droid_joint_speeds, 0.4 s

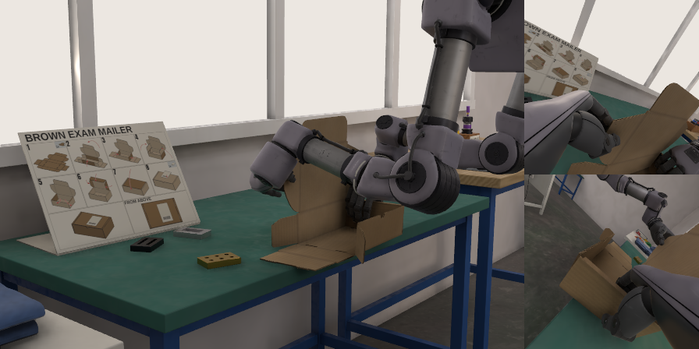R joints 6 -6 96 38 -99 -88, 418 -108 826, 8 12 -99, -8 99 11, 19, tips 15 33 123, 22 67 125, 5 67 124, -13 66 121, -32 64 110. L joints -6 19 112 75 -52 13, 465 159 964, 3 -90 -42, -100 1 -10, 0, tips 16 -41 124, 21 -53 125, 5 -52 124, -11 -51 121, -29 -50 109. Torso joints 529. Base. Camera -491 1353 1221, 65 -75 -16, -76 -65 0

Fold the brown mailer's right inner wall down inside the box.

[-0.14, 0.07, 0.14, 0.16, 0.19, -0.18, 1.00, 0.000, 0.008, -0.003, -0.003, -0.010, -0.005, 0.000, -0.008, -0.003, 0.000, -0.002, 0.000, 0.000, -0.009, -0.002, 0.00, 0.00, 0.00, 0.00, 0.00, 0.00, 1.00, 0.000, 0.000, 0.000, 0.000, 0.000, 0.000, 0.000, 0.000, 0.000, 0.000, 0.000, 0.000, 0.000, 0.000, 0.000, 0.000, 0.000, 0.000, 0.000]
